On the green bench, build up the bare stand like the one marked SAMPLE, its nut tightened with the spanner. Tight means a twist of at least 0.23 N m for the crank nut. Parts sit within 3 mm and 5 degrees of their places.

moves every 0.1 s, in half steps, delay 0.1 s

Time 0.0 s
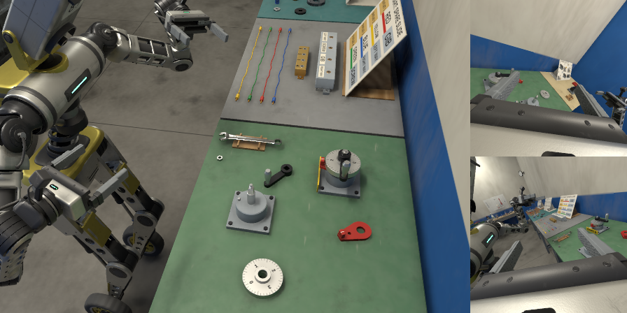C544 R427641396553507584584507446110e359696368 L478627488556507417422472445110e443687568

hold
R500494500 L500494500
R500480500e500480500 L500480500e502480499
R500466500e498464501 L500466500e498464501
R500458500e500458500 L500458500e498458501
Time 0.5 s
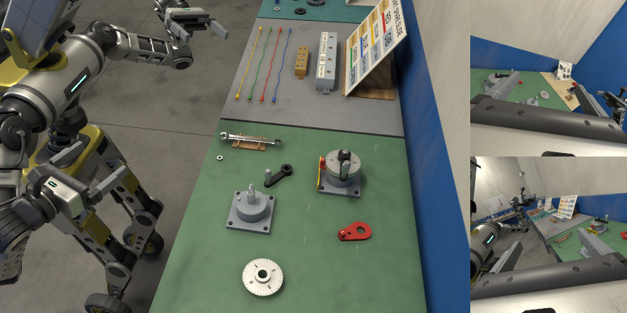C544 R427638396553507584584508446110e359694367 L478624488556507417422472445110e444685568

R500462500e501462502 L500462500e498462501
R500472500e499470503 L500472500e496472500
hold
L500498500
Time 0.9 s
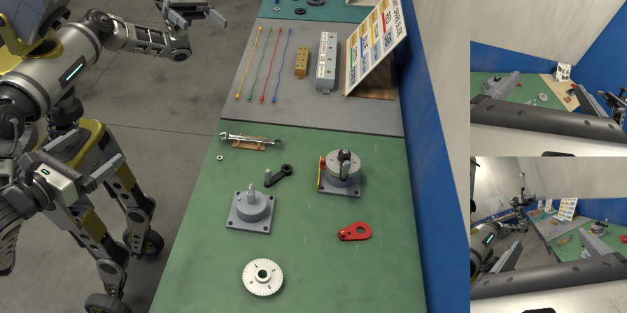C544 R427631396553507584584507446110e359686368 L477617488556507417422472445110e443676568

hold
hold
hold
B502500498
B511500488
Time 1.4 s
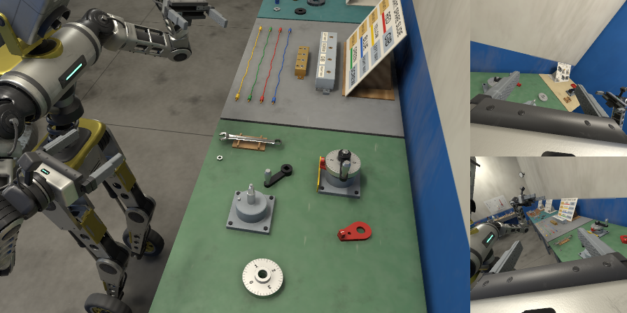C544 R427631396553507584584507446110e359686368 L478617488556507417422472445110e443676568

B525499473
B534499462
R504502495 L506502495 B534499463
B523500476
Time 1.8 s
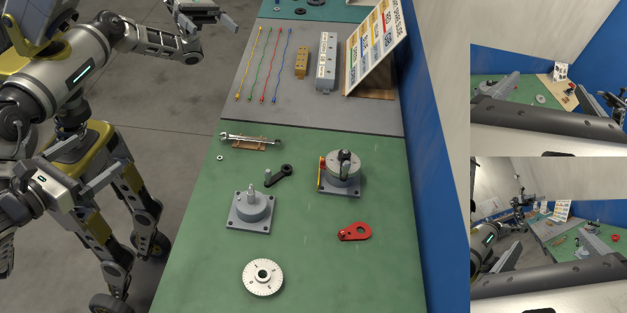C544 R429631389559507580580507440110e360686366 L486617477550507414418472450110e458676559

B511500492
R496498505 L494498505 B512500500
B525500501
B540500501
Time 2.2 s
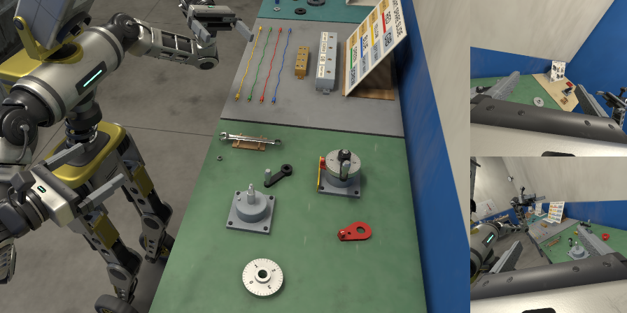C544 R432631384563507578577507437110e362686363 L493616469546506412416472454110e469676552

B551500501
B556500500
B557500500
B552500500
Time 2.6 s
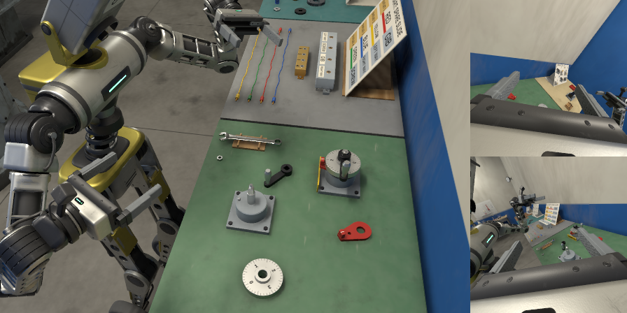C544 R455631375563507578577507437110e388686353 L516617460546507412416472454110e494676542

B544500500
B531500500
R496498502 B516500500
hold
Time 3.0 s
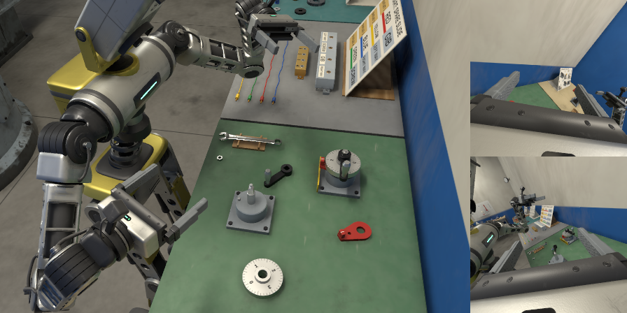C544 R472631368562507578577508437110e401686347 L533617453546507412416472454110e508676537

hold
hold
hold
hold
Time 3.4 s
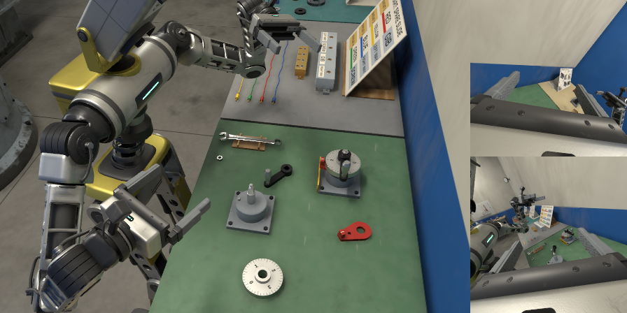C544 R471631368563507578577507437110e401686347 L532617453546507412416472454110e507676537

hold
hold
L507520487506502503460
L514542475514506506460
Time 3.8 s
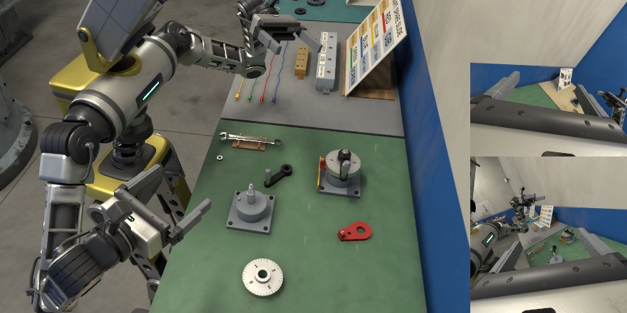C544 R471631368563507578577507437110e401686347 L532617453546507412416472454110e507676537

L520566460523508509460
L527584448528510510460
L530594441531512511466
L530600441533514512500
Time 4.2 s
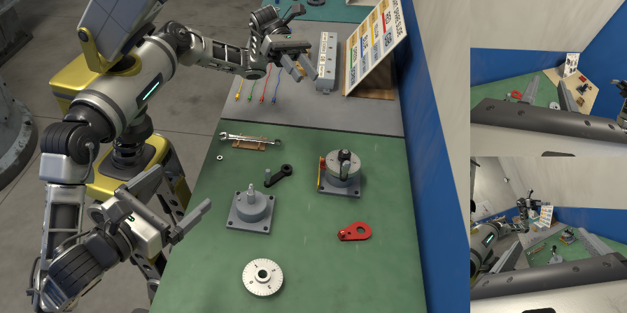C544 R471631368563507578577507437110e401686347 L538636441538529412414475455032e509677533

L530600441535514511500
L530600441534512509500
L530600441536512508500
L531598443535512507500
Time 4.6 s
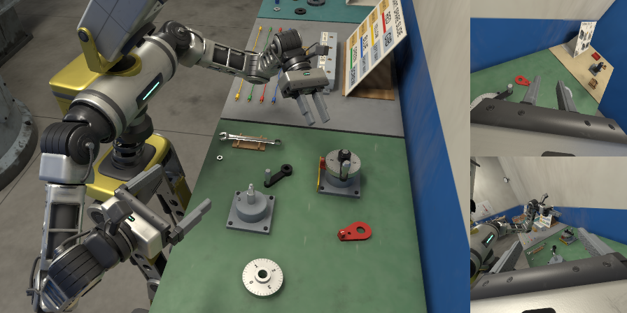C544 R471631368563507578577507437110e401686347 L545658428526555420411480458032e513675523

L532598445537512506500
L532598445537512506500
L532596445536512504500e512488424
L532596445535512502500e508486417
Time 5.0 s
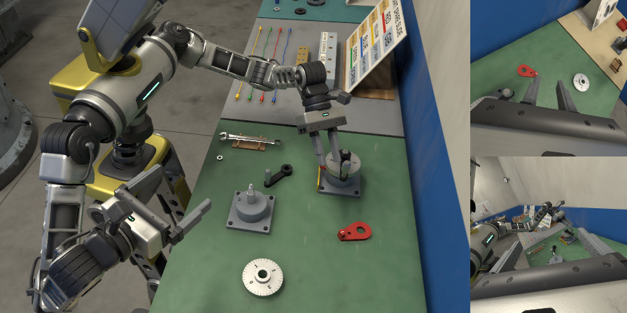C544 R471631368563507578577507437110e401686347 L551677417517573434409487462032e516673513

L532594445534512500500e507478413
L534592448534512500500e501472407
L530588453531510499500
L524582460526508498500
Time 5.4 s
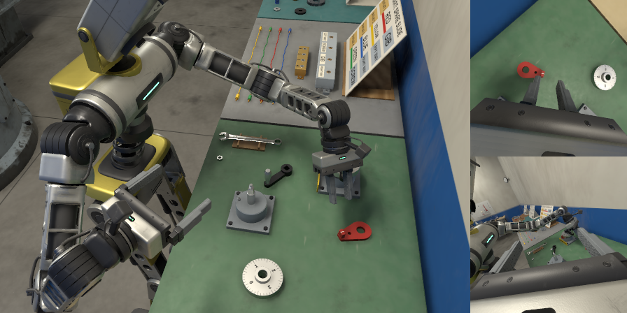C544 R471631368563507578577508437110e401686347 L558698405511588454405495468032e517669493

L517564476517506498500
L510544488508502498500
L504524495
L501508497
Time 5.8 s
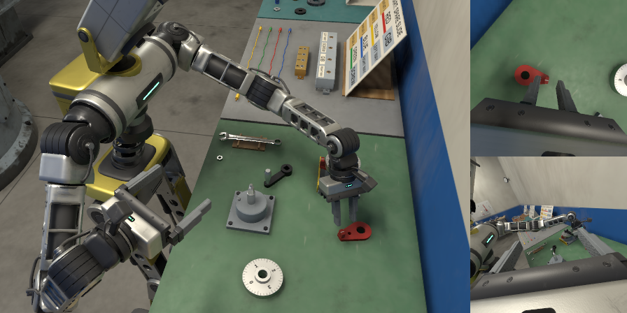C544 R471631368563507578577507437110e401686347 L561711401510593464404500472032e514665480

hold
hold
hold
hold
L500518500
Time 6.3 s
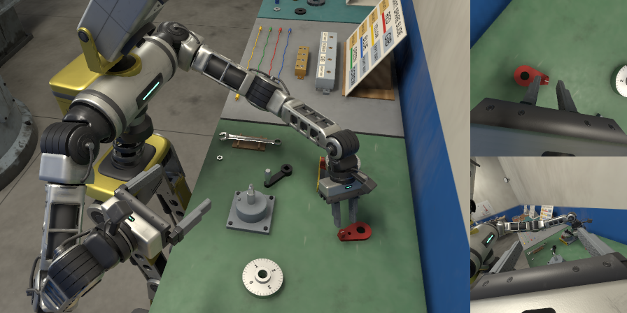C544 R471631368563507578577507437110e401686347 L561711400510593464404500471032e514665479

L500536500
L500546500
L500546500
L498544501502502499500
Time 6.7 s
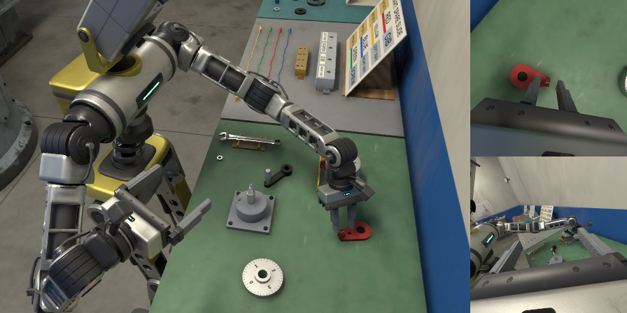C544 R471631368563507578577508437110e401686347 L561719400510593464404500471032e513667478

L500532500
L500516500
L500506500
hold
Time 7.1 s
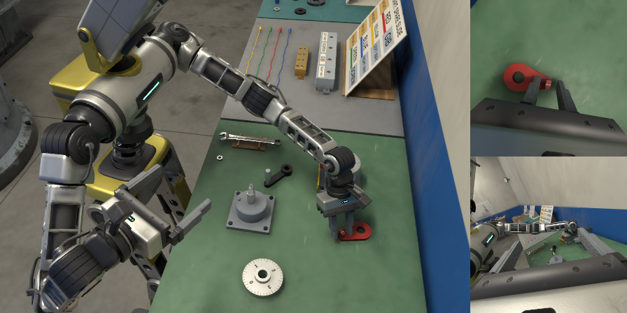C544 R471631368563507578577507437110e401686347 L561725400510593464404500472032e511669477

hold
L500498500500500500468
hold
hold
hold
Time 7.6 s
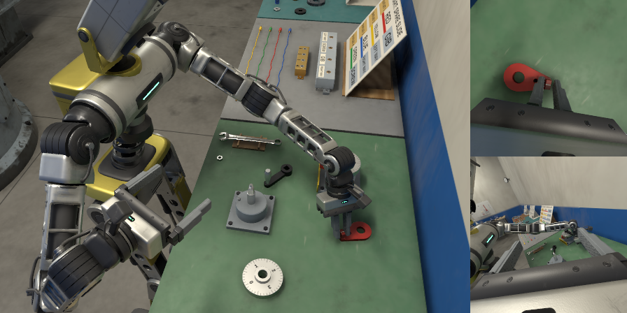C544 R471631368563507578577507437110e401686347 L561725400510593464404500472010e511669477

L500496500
L500478500
L496454500
L480426506499504498500
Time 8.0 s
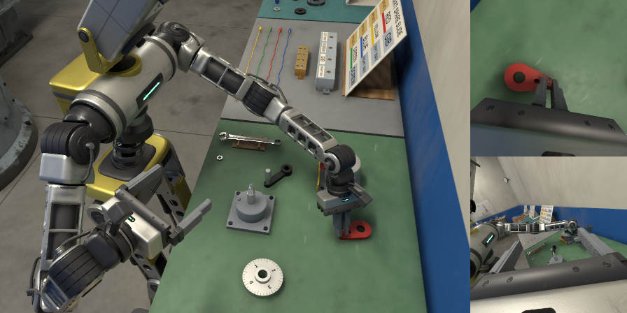C544 R471631368563507578577508437110e401686347 L561722401510593465404500472010e512668477

L458412515499508498500
L429422524500514500500e512516557
L406440531500520500500
L396452534500522500500
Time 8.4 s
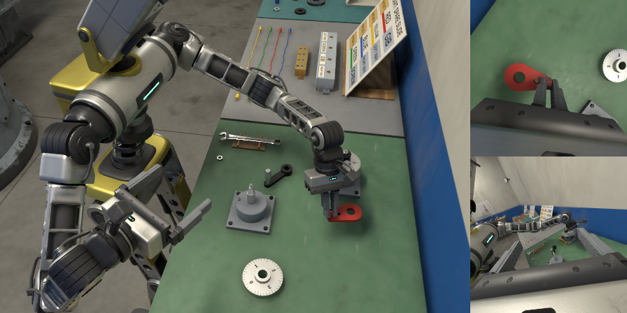C544 R471631368563507578577508437110e401686347 L546704406508593463402501482010e515671491

L394456535501522502500
L392458536501522502500
L392456536501522502500
L392456536501522502500
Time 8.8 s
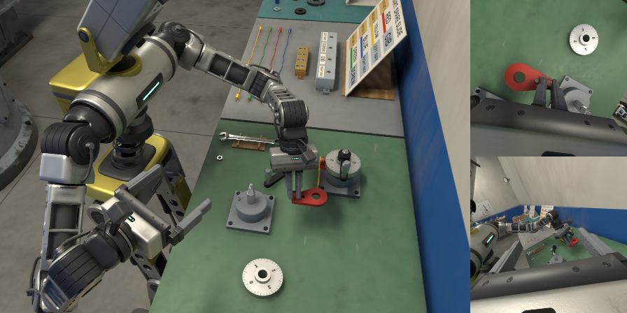C544 R471631368563507578577508437110e401686347 L526696413502593463400500496010e516673498

L394456535500522500500
L394458535500522500500e508486516
L396462534500520500500e518466518
L405484534500518500500e512478514
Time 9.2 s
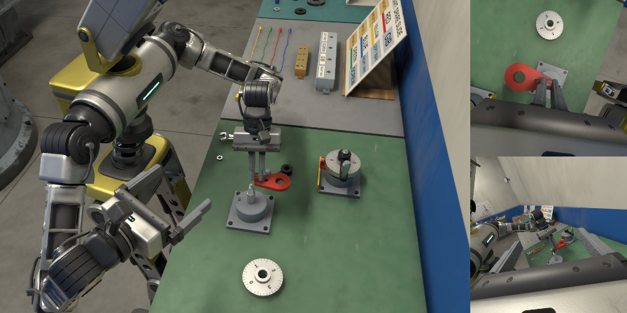C544 R471631368563507578577508437110e401686347 L503687421496593463401501512010e517672502

L415510528501518502500e500504509
L446528517501512502500
L477534508
L492522502
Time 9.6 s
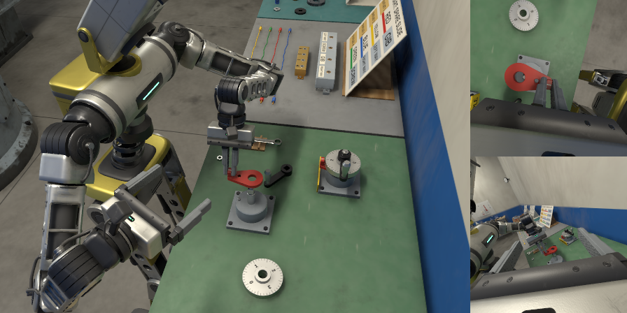C544 R471631368563507578577508437110e401686347 L488690426492593464402500522010e517671505

L498506501
hold
hold
hold
L500510500497500499500
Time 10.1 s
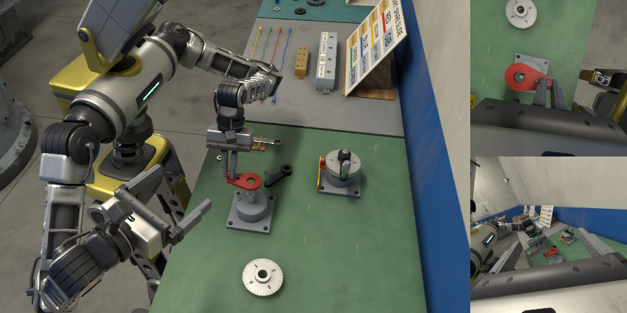C544 R471631368563507578577507437110e401686347 L488692426492593464402500522010e517672506

L500522500
L501526502499500498500
L500526500
L500526500
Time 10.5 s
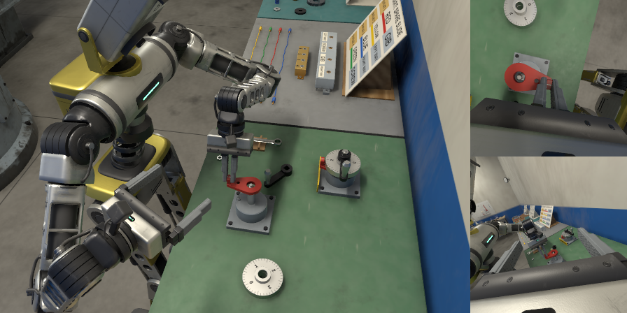C544 R471631368563507578577508437110e401686347 L488697426492593463402501522010e515675508

L500526500
L500526500
L500526500
L500528500
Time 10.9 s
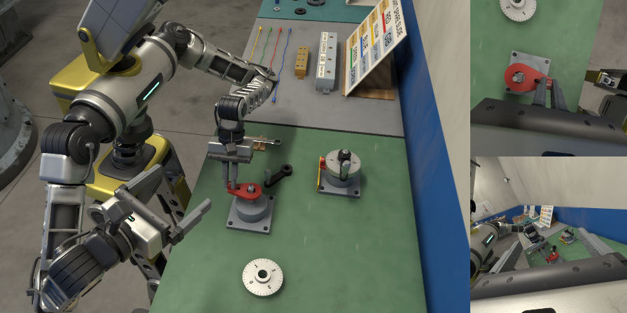C544 R471631368563507578577507437110e401686347 L488703426493593463402501521010e513678510

L500528500
L500524500
L500522500
L500520500
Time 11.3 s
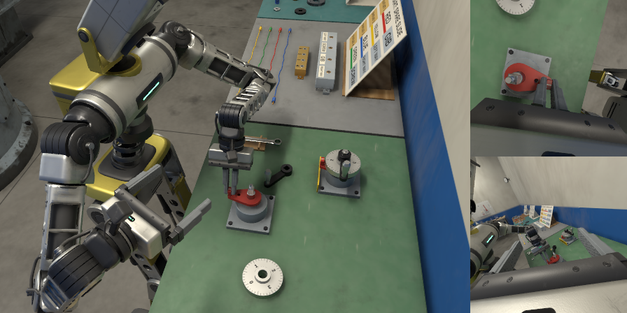C544 R471631368563507578577508437110e401686347 L488709426492593463402501521010e512680512

L500516500
L500508500
hold
hold
L500502500500500500518
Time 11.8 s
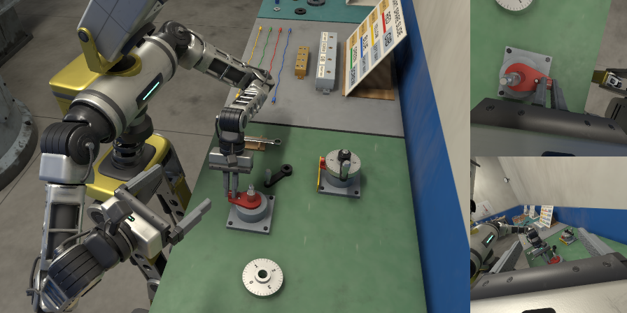C544 R471631368563507578577507437110e401686347 L488712426493593463402501522010e511681513

hold
hold
hold
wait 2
R515516499496510505460 L500480500
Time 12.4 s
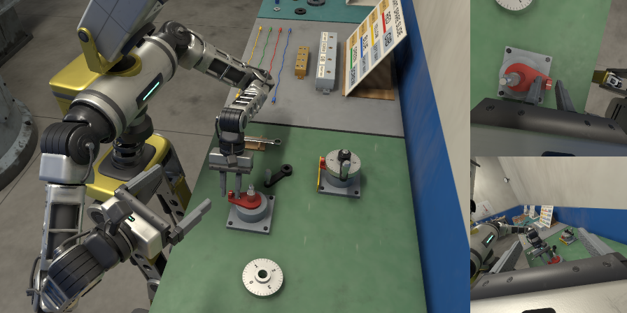C544 R471631368563507578577508437110e401686347 L488712426493593463402501522028e511681513

R532534497489522510460 L503456501500498500500
R547552496483534515468 L519434506500490500500
R559568492480544522500 L539424514500478500500
R563578492480550526500 L567436524498462501500
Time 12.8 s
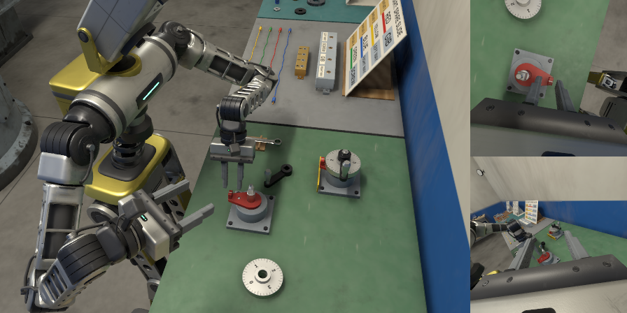C544 R481642367577523559559507420061e395685348 L492699428496593462401501513028e515675512

R563580492482552530500 L589454533498450501500
R560580494484552531500e484466479 L601466538498444501500
R555580494487552532500e505458470 L605470538497440499500
R549578495490552532500e533460467 L605472538497440499500
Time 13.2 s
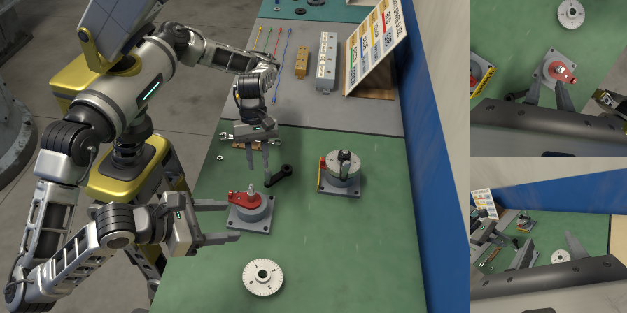C544 R495660365585548522522506403061e392679344 L513690435511592462404500472028e516670521

R545578495493552535500e570486479 L604472540497440499500
R539578498498554535500e598514498 L603474541499440498500
R535578502500554534500 L603474541499442498500
R526576507504552534500 L597474540499444498500
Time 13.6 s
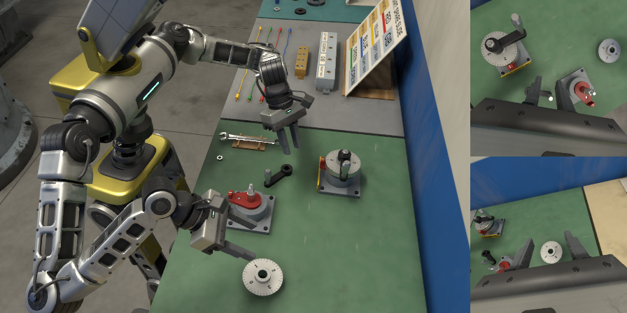C544 R503678365571569489481504402061e411680343 L536684444527591470426499432028e517666525

R518574513508552532500e595510523 L586476536498450496500
R512576519510552533500e583492513 L564482528499462498500
R508578520512552532500e574484511 L543488518499474498500
R507582521515548528500e558486512 L522494507
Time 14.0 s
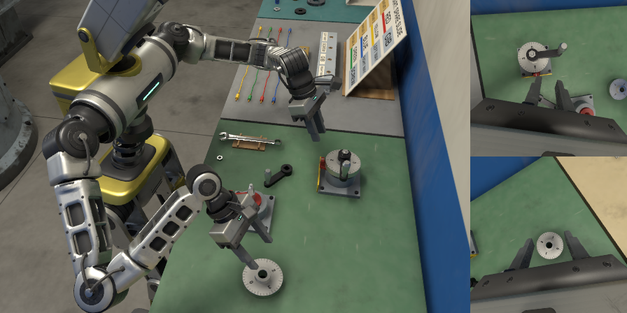C544 R507694368544585471443502418061e430680347 L551680450536591478450499413028e518663525

R506580520517544525500e544488511 L505498502
R503564514513530516500e525488505 L498500501500500500500
R502544508506516508500e511490499
R499522503504506503500e501496497 L499500498
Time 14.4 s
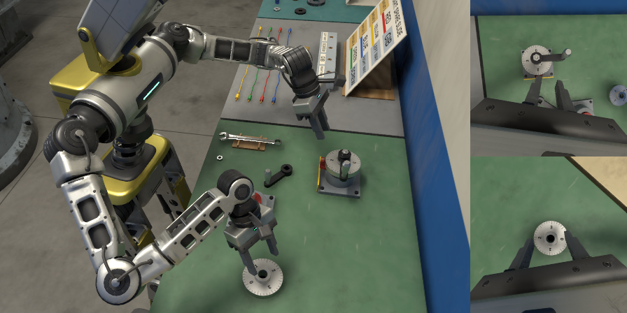C544 R508708371526592471426499433061e436678348 L552680451537591479451499413028e518662525

R500506500
hold
hold
hold
R499518503e497494495
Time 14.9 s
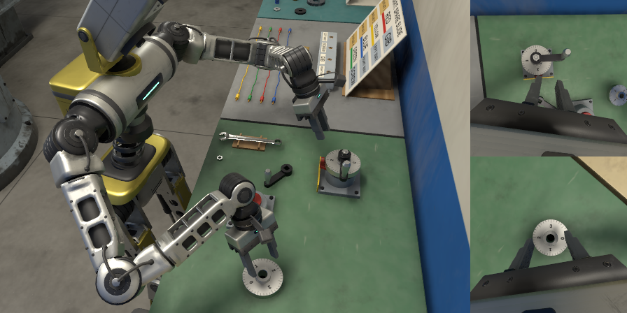C544 R508710372525593472425500434061e436677348 L552680451537591479451499413028e518662525

R499536503501498502500e494492492
R500546500e491500496
R500550500500498500500
R499544503
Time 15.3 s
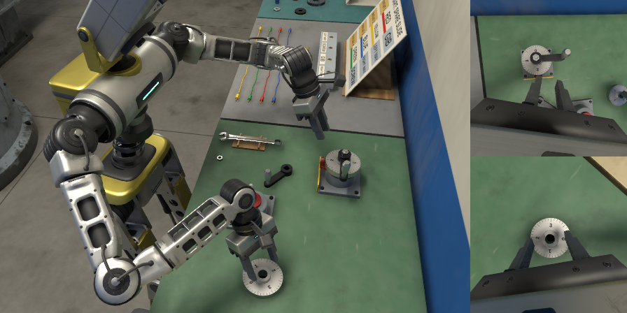C544 R508716372524593472425500433061e435676347 L552679450537591479451499413028e518662525

R499532503
R500518500
hold
hold
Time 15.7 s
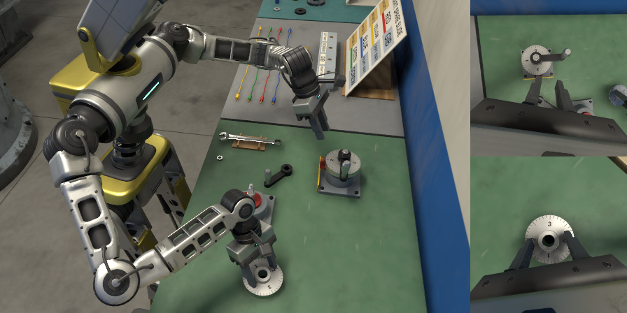C544 R507724372525593472426500433061e434679348 L552680450537591479451499413028e518662525

R500498500500500500460
R500500500500500500460
R500500500500500500460
hold
